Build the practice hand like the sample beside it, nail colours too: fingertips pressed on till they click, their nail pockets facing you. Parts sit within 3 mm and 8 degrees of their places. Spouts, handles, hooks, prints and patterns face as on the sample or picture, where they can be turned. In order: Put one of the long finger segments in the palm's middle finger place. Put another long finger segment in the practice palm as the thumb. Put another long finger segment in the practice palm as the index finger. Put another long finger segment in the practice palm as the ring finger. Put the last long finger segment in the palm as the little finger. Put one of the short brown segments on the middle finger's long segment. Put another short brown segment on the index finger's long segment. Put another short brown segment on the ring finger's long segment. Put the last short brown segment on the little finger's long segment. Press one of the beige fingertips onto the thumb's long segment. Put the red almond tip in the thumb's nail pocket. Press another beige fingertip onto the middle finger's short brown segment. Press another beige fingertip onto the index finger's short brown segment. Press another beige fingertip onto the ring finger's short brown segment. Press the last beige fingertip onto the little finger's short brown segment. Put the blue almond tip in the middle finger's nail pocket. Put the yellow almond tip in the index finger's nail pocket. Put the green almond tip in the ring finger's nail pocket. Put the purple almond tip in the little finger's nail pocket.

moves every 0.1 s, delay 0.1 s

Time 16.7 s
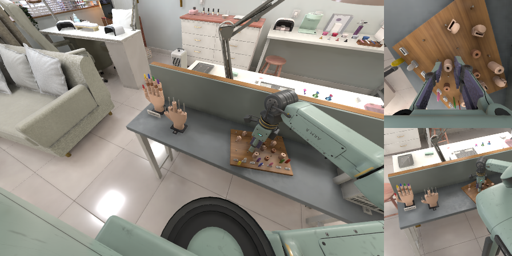C549 R571631337500600500566500575026e597568251

hold
hold
hold
hold
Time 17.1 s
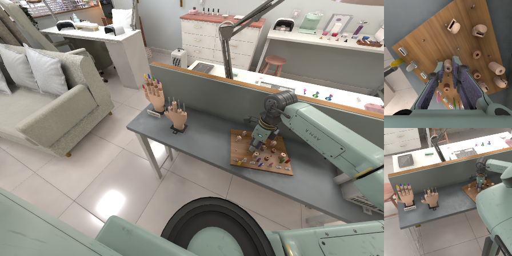C549 R571632337500600500566500575017e598568251

R499487501500500500490
R494473503e498489505
R478464510500499500500e497485516
R461464517500498500500
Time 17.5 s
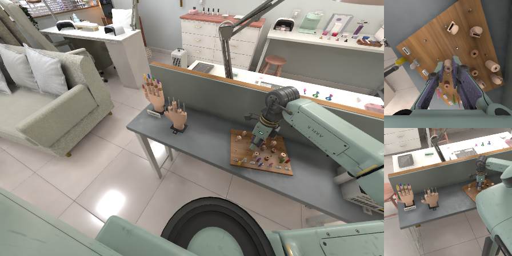C549 R570626337500600500566500575016e597566251

R451467522499497500500
R446470524500496500500
R445474524500495501500
R445475524500495501500
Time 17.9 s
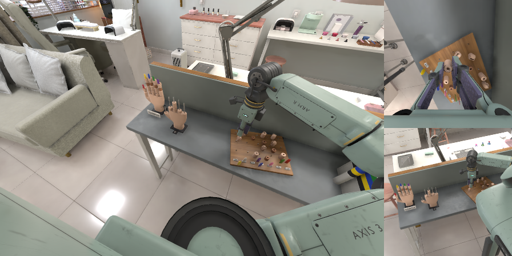C549 R551612346501600500563500578016e594558266

R445475524500495501500
R445474525500495500500
R444473525501494500500
R445474524501494500500
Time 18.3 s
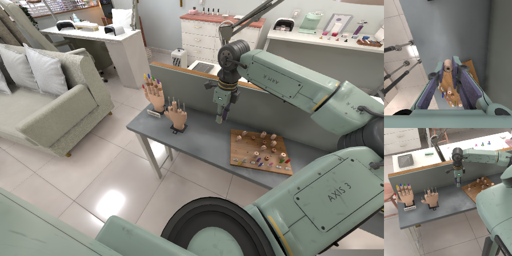C549 R528601356500600499557500582016e584550286

R444474524501494501500
R445475524500495501500
R445474525500495500500
R446474525500495500500
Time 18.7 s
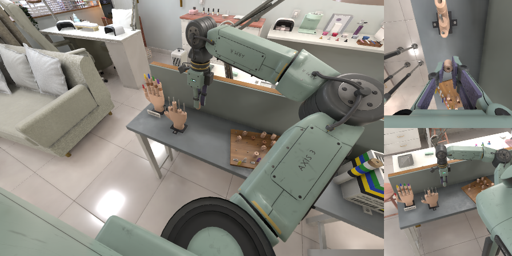C549 R505590366500600499550501586016e569544304

R445474525501495500500
R445476524501496500500
R447481523501497500500
R450490522
